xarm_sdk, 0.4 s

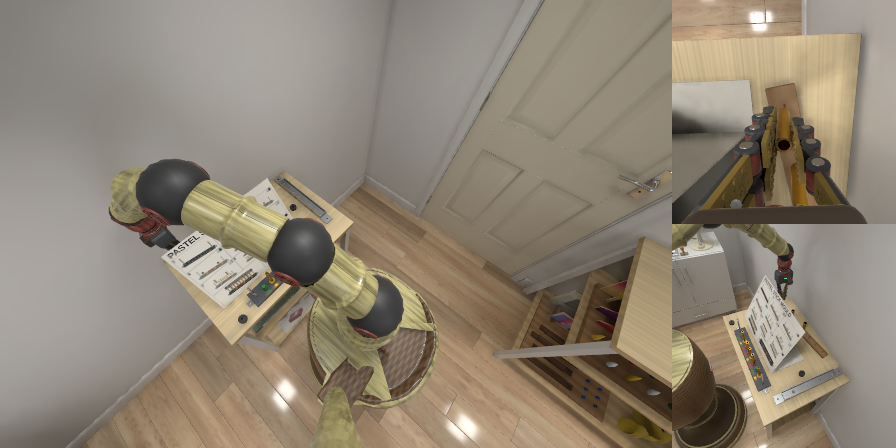R 702 249 910, 0 -1 -100, 100 1 0, 14. Base. Camera 26 145 1755, 33 -38 -86, -75 -67 1
arm.set_servo_cartesian([702.0, 248.6, 909.7, -179.7, 0.4, 90.6])
arm.set_gripper_position(87)
base.move(0.0, 0.0, 0.0)

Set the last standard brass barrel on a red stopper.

arm.set_servo_cartesian([700.8, 247.6, 911.7, -179.8, 0.4, 90.6])
arm.set_gripper_position(0)
